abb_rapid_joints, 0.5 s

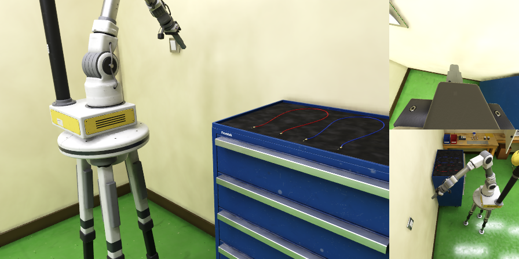R joints -10 18 17 102 -41 25 50, 596 200 1204, 66 8 -75, 11 -99 -2, 0. Torso joints 375. Camera -582 -1160 1334, 64 71 -31, 73 -68 -5
MoveAbsJ [-9.7,18.1,16.6,102.1,-40.5,24.9,49.6], vmax, fine, tool0;
g_MoveTo 0.0;
Set_torso [375.5];

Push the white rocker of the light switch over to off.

MoveAbsJ [-21.0,28.7,17.0,85.1,-50.1,29.2,56.5], vmax, fine, tool0;
